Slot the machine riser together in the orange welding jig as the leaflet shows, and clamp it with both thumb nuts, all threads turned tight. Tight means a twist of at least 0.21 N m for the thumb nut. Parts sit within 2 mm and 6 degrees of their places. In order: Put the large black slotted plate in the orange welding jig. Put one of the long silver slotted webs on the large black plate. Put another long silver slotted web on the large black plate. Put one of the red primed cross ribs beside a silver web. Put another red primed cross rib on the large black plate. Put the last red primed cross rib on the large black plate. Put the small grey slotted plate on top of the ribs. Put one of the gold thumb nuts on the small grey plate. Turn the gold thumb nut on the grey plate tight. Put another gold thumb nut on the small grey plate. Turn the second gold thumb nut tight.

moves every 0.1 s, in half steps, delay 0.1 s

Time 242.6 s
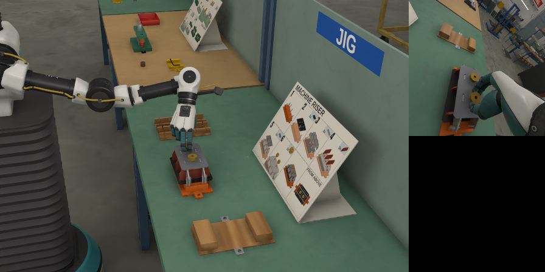C530 R491713607500600500483500401023t516528624i524566625m506566625r490543556l478542551e415680635

hold
R494496501500496500500t500511497i499495499m499495498
R496496500500488500500t500505499i500498500m500498500
R496496500501464502500t500499500i500501500m500501500
R496496500503440501500t500498500i500502500m501503500
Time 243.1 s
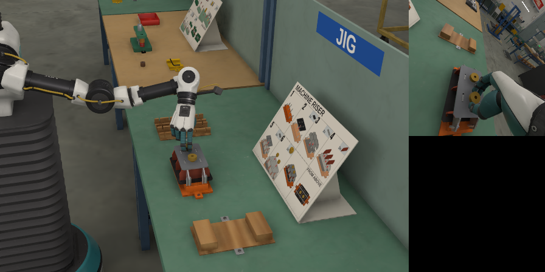C530 R490713607499600500493500400025t517527624i524567625m506567625r490543556l478542551e414684635

R496498500502424499500t499498500m500502500
R498498501501410497500
R498498501502396499500
R498496501500390500500r500500501
R498494501499390498500l500500501
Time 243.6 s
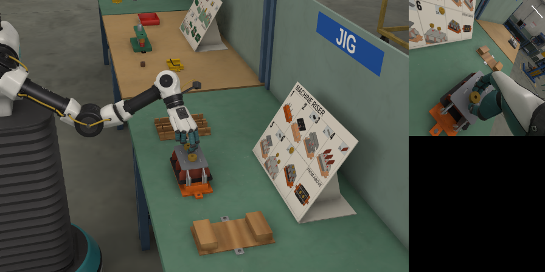C530 R490714607499600500567501426028t516525624i524568625m506569625r490542556l478542551e403703626

R496496502501390497500r500499501l500499501
R496496502502390499500t499499500i500501500m500501500r500498503l500499501
R498496501503388501500r500497503l501497503
R498494501503388501500r500498503
R498494501504388498500r500500502l501499505
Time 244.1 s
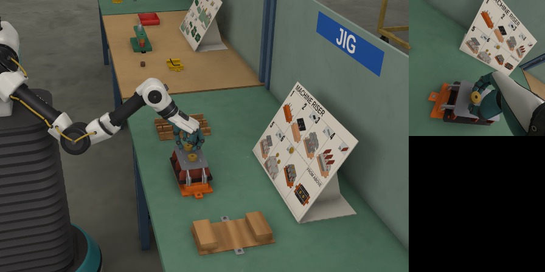C530 R490714607499600499599501514030t515524624i524569625m506569625r490540560l479539554e399705605

R496494502504388498500r500501505
R496496502504390500500
R498494501503394501500i500501500l500500502
R499494503502416499500r500500502l500500502
R497494504502440499500
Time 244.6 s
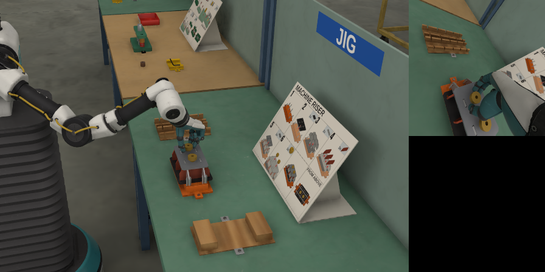C530 R490714607500600499550501587030t515524624i524570625m506570625r490540565l479539558e407690600

R495496503502454499500
R496494500500456500500r500500501
R496494502500458500500
R495494503500470500500
R495496503500486500500
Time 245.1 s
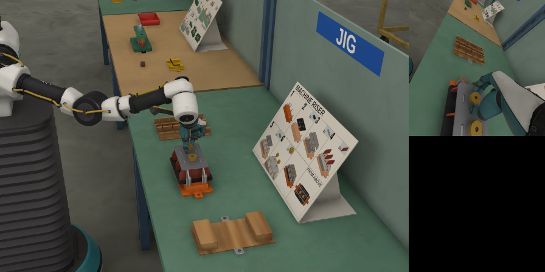C530 R491713607499600501515499599031t515524624i524570625m506570625r490540566l479539559e415673606

R494496501
hold
hold
R496496502500504500500t500504500i500496500m500496500
R496496502500510500500
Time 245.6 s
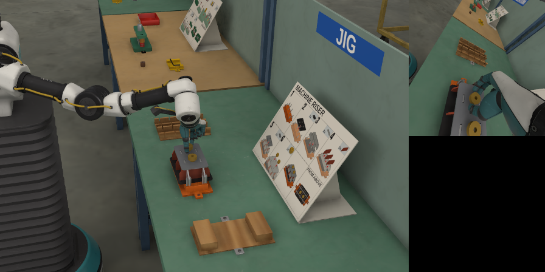C530 R491713607499600500514500599030t515525624i524570625m506569625r490540566l479539559e416672606

R496496500499526498500i500496500m500496500
R496498500499540498500t500502500i500501500m500501500
R495498503500546500500t500506499i499499500m500498499r500500498l500500499
R495496503501548502500t501511497i499496499m500495498r500500497l501500497
R495496503500558500500t501513497i499494499m500494498
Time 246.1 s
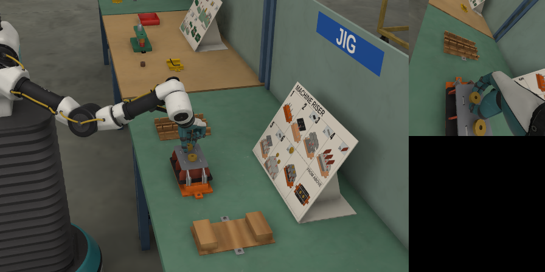C530 R490713607499600500545500589024t514528624i523567625m506567625r490540565l479539558e408688600

R496498502500580500500t503514497i499493499m500493498r500500497
R496496502500598500500t503513497m500493498r500500497l501500498
R496496502498606501500i499493498m499492498l500500498
R497498504498610501500t502511497m499493498r500500497l500500498
R499498503498612501500t502510497i499494498r500500497l500500498
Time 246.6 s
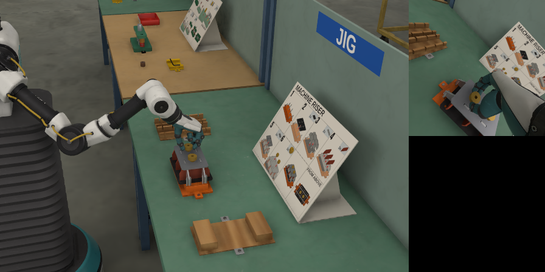C530 R490713607499600500593501536022t515529624i524566625m506566625r491540561l479539555e399702599

R498498501498612501500t502509498i499495499m500495498l500501498
R496498502498614501500i499496499r500501497l500501498
R496498502498612501500
R496498502496610502500l500501499
R496498502497612504500r499501499l500501499
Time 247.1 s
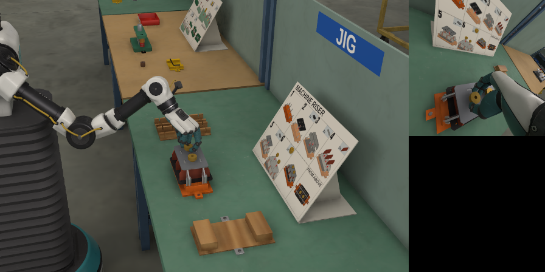C530 R490714607500600501576500435023t516528624i523566625m506565625r491541557l479540552e402705623

R496496502497614504500t500511497i500495499
R496496502498606501500
R496496502498588501500r500502499l500501500
R496496502498572501500
R498496501498562501500
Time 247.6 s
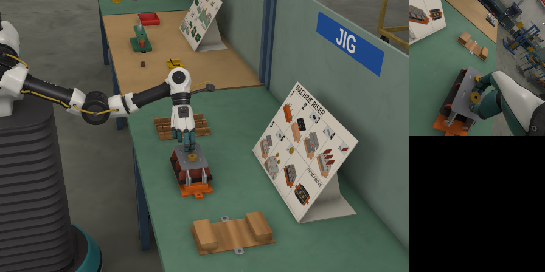C530 R490714607499600500501500400023t515528624i524566625m506565625r490543556l478542551e412687634

R496496500500542500500
hold
R496496500500504500500
hold
hold
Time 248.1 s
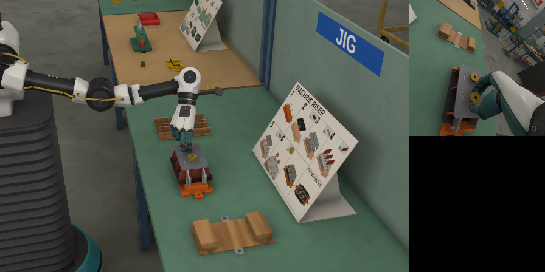C530 R490714607499600500482500402023t515528624i524565625m506565625r490543556l478542551e415679635

hold
R496496500500496500500t501506499i499498500m500498500
R496496500500488500500t500501500i500499500m500499500
R496496500500466500500t500498500i500502500m500502500
R496496502500444500500t500497500i500504500m500504500
R496498502500428500500
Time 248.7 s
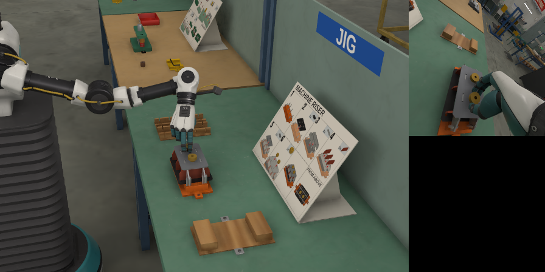C530 R490714607499600500498500400026t515526625i524567625m506566625r490543556l478542551e412688634

R496496502502414499500i500502500m500502500
R498498501502398499500r500498502l500499502
R497496499501390497500m500501500r500499504l500499503
R498496501501388497500r500498507l501498505
R496494502502388499500l501499503
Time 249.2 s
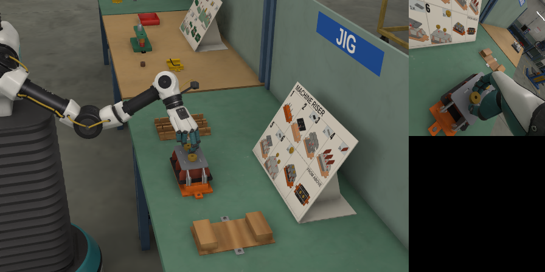C530 R490714607499600500573500431030t515524624i524569625m506570625r490542559l478541553e402706623

R496496502500388500500r500500504l500500502
R498496501502388499500r500500502l501499503
R498496501502388499500r500500502
R498494501504388500500l501499503
R498494501504390500500r500500502
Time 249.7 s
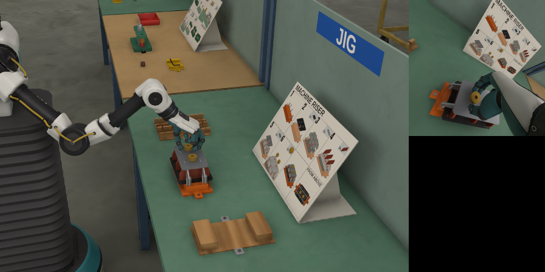C530 R490714607499600499597501522031t515524624i524569625m506570625r490541564l479539558e399704601

R498494501504392500500r500499501l500500501
R498494501502398499500
R499494503502414499500
R497494504502438499500
R495496503502454499500
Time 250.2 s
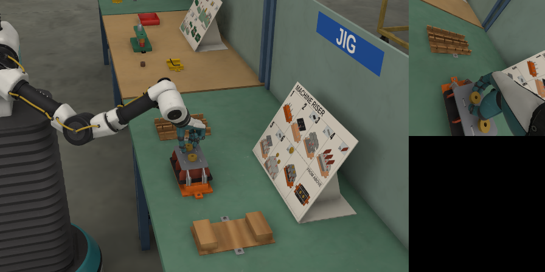C530 R491714607500600500547501588031t515524624i524569625m506570625r490540566l479539559e409688601

R496494500500458500500
R496494502500460500500
R496494502500466500500
R495496503500480500500
hold
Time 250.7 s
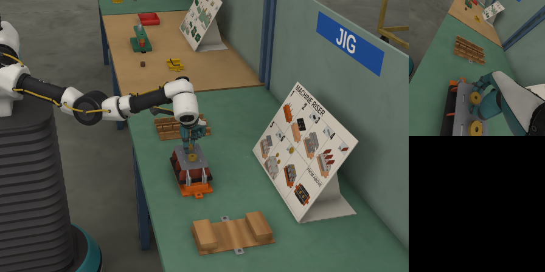C530 R491714607499600500517500599031t515524624i524569625m506570625r490540566l479539559e415674605

hold
hold
R494494501500504500500t500504500i500496500m500497500
R494494501500510500500t500505500i500495500m500495500
R496496500500526500500
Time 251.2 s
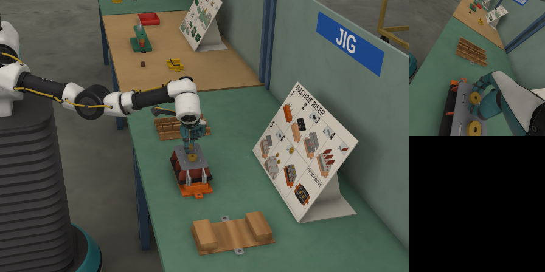C530 R491714607499600500514500599030t515524624i524569625m506570625r490540566l479539559e416672606

R496498502498540501500t500504499i499499499m500499499
R495498503500548500500t501509497i499496498m500498498r500500498l500500498
R495496503500550500500t502512496i499495498m500496498r500500497
R496496502500562500500t502513497i499494499l501500497
R496496502500582500500t503512497m500495499r500500497l501501497
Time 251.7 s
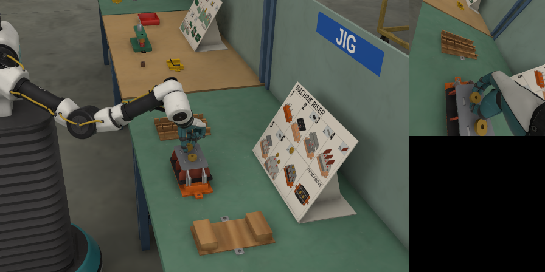C530 R490714607499600500550501587023t514528624i524566625m506567624r490540564l479539558e406691599

R496496502499600498500t502508498i499495499m500497499r500500497
R496498502498610501500t502509498m500496499l500500498
R497498504498612501500t502510497i499493498m500495498r500500497l500500498
R499498503500610500500t502512497l500500498
R498498501498612501500r500501497l500501498
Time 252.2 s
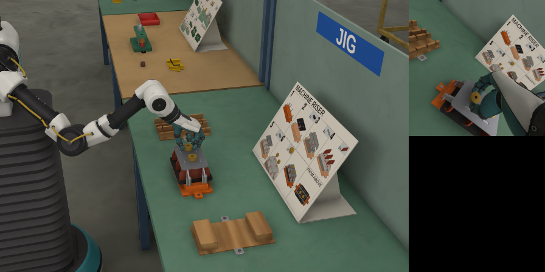C530 R490714607500600500599500515023t515528624i524566625m506566624r490540560l479540554e398706606

R498496501498612501500l500501498
R498496501496612502500
R498496501496612502500r499501499
R496496502497612504500
R496496502499610503500l500501499
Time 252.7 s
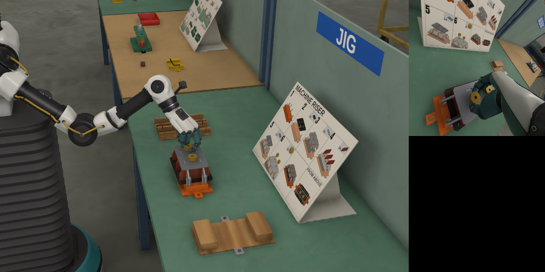C530 R490714607500600501567500426022t515528624i524566625m506566624r490541557l479541552e404702627

R496496502498602501500r500501499
R496496500497588499500
R496496500498574501500
R496496500498562501500
R496496500500538500500
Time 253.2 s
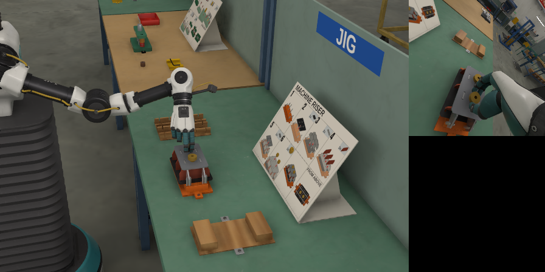C530 R490714607500600500500500400022t515528624i524566625m506566624r490542556l478542551e412687634

R496496500500516500500
hold
hold
Rr500501500
R496496500500494500500t500506499i499497500m500498500
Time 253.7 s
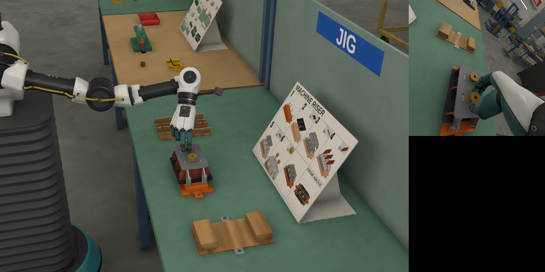C530 R490714607500600500482500402022t515528624i524566625m506566624r490542556l478542551e415679636

R496496500500488500500t500499500i500501500m500501500r500499500
R496496500502464499500t500498500i500502500m500503500r500499500
R496496500503440501500t500498500i500503500
R496498500500424500500i500502500
R498496501500410500500
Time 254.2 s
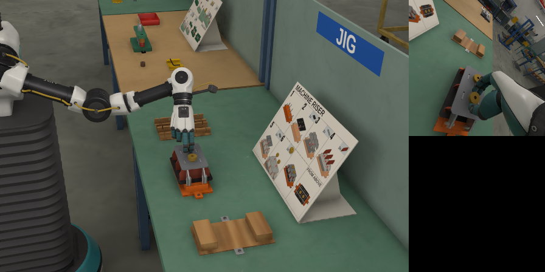C530 R490713607499600500519500402029t516525624i524568625m506568624r490542556l478542551e410693633

R498498501502398499500
R498496501502390499500t500499500r500499502l500499502
R496496502502388499500i500501500r500500504l500498504
R496496502502388499500m500501501r500500504
R498496501502388499500r500500502l500500503
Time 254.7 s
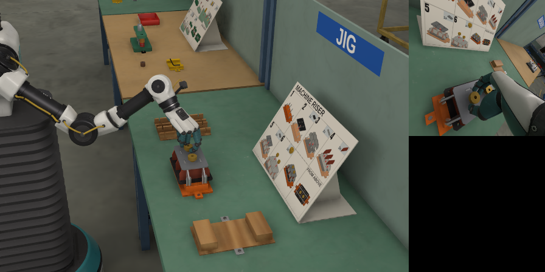C530 R490714607499600500585501448030t516524624i524569625m506569624r490541559l478540554e402706622

R498496501502388499500t499500500r500500504l500500503
R497496504502390499500
R497496504504388498500
R498494501504390500500r500500502l501500502
R498494501504394500500r500500502
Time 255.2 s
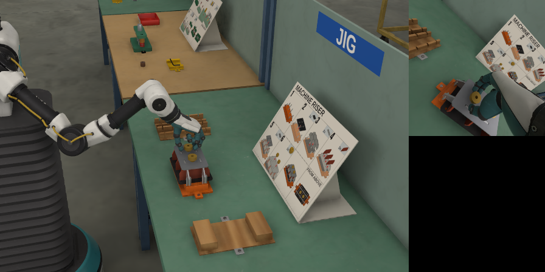C530 R490714607499600499586501551031t515524624i524570625m506570625r490541564l478540557e400701599

R498494501503396501500
R497494504502416499500r500499501l500499501
R497494504502440499500r500499501
R496496502502454499500
R496494500502458499500
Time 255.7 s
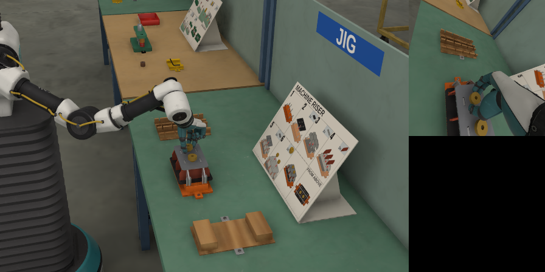C530 R491714607500600500536500593031t515524624i524570625m506570625r490540566l478539559e410685602

R496494500500460500500
R496494502500466500500
R496494505
hold
hold
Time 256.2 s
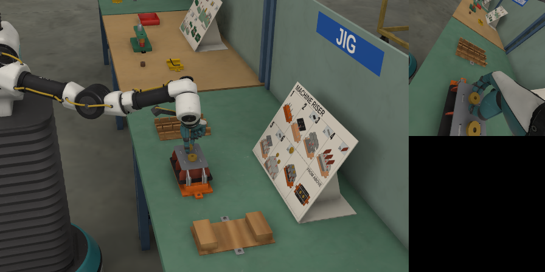C530 R491714607499600501513499599031t515524624i524570625m506570625r490540566l478539559e416671606

hold
R494496501499504498500t500505500i500496500m500495500
R494498501499510498500
R494498501498526501500t500502500i499500500m500499500
R496496502500540500500t501506499i499499500m500499499r500500499l501500499
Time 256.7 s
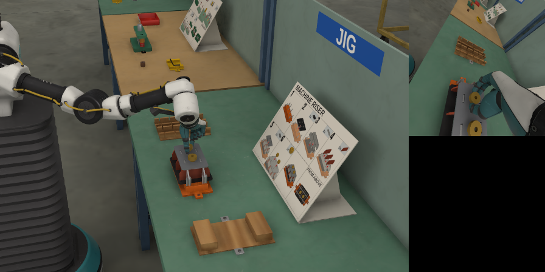C530 R491714607500600500522500598025t514527625i524567625m506567626r490540566l478539559e413678604

R496498502500548500500t502511497i499496499m500496498r500500497l501500497
R495496503500550500500t502514496i499494498m500494497
R495496503500562500500r500500497
R495498503500582500500t502513497i499493499m499493498r500500497l501501497
R496496502500600500500t503513497
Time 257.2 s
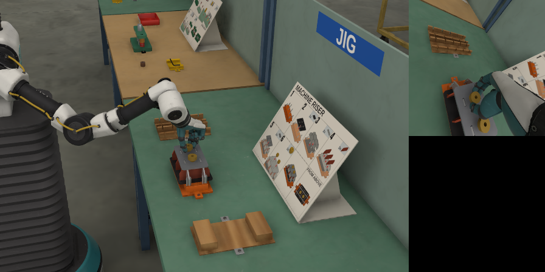C530 R490714607500600500562501579023t514529624i523567625m507567625r490540563l479539556e406692599

R496496502500608500500r500500497
R497498504500610500500i499492498r500500497l500500498
R497498504498612501500
R499498503498614501500t502510497i499493498r500501498l500500498
R498498501498612501500i500494498m500494498r499501498l500501498
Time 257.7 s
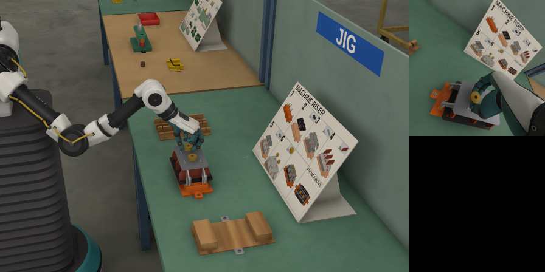C530 R490714607500600501600500496023t514529624i523567626m506566625r491540558l479540553e398706606

R498498501498612501500t502510498m500495499l500501499
R496498502497614504500r499501499
R496496502497614504500t502514497l500501499
R497496504497612504500t502513497m500495498r500502499
R498496501496604502500t502512497m500496498
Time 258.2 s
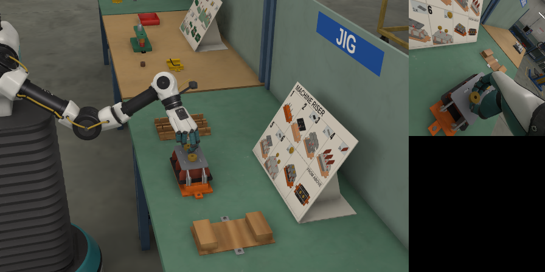C530 R490714607500600501552501414022t514528624i524566625m506565625r490541557l478541551e404703627

R498496501496588502500t503510497i499495499
R498496501498576501500i499496499m501497499
R496496502498562501500
R496496500498538501500t504512497m500496499
Rt504514497i499495499m500495498
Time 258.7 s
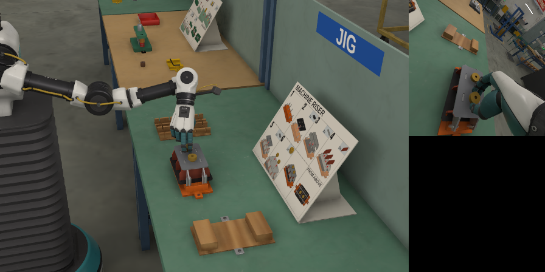C530 R490714607500600500485500401023t513528624i524566625m506565625r490543556l478542551e414683635

Ri498494499
R496496500501500502500t504515496
Rt504514496
Rt503512497i499495499m500496499
R496496500500498500500t501506499i500498499m500498499
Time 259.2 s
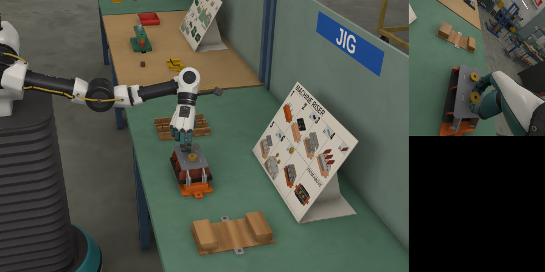C530 R490714607500600500482500402023t514528624i523566625m506565625r490543556l478542551e415680635

R496496500500494500500t499500500i501500500m500501500
R497496499501474502500t500498500i500502500m500502500
R498496501501448502500t500497500i500504500m500504500
R496498502500432500500
R496496502500418500500i500502500
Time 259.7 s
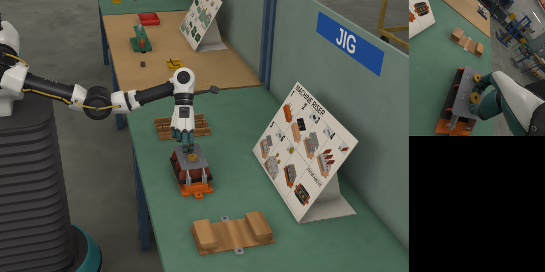C530 R490714607499600500507500400029t514524624i524569625m506568625r490543556l478542551e412687634

R496496502500402500500r500498502l500499501
R496496500500390500500t501499500r500499504l500498505
R496496500502388499500l500499504
R497494499502388499500t501500500m500501500r500499506l501499506
R498496501502390499500
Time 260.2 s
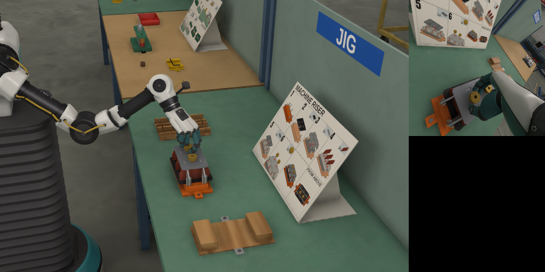C530 R490714607499600500582501442031t515523624i524570625m506569625r490542560l478540555e402705624

R499496503502390499500r500499505l501499504
R499496503502388499500r500500502l500500502
R498494501504386498500r500500502
R496494502504388500500l500500501
R498494501504392500500
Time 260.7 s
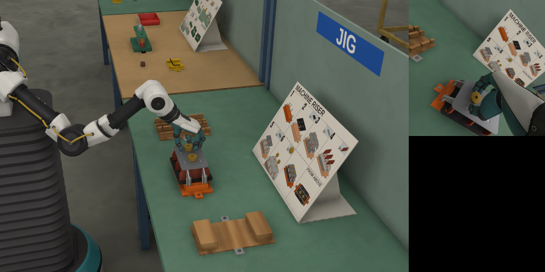C530 R490714607499600499593501536031t515524624i524570625m506570625r490540565l478539559e398705602

R498494501503396501500
R498494501502408499500
R496492502502430499500
R496494502502450499500
R496494502502458499500
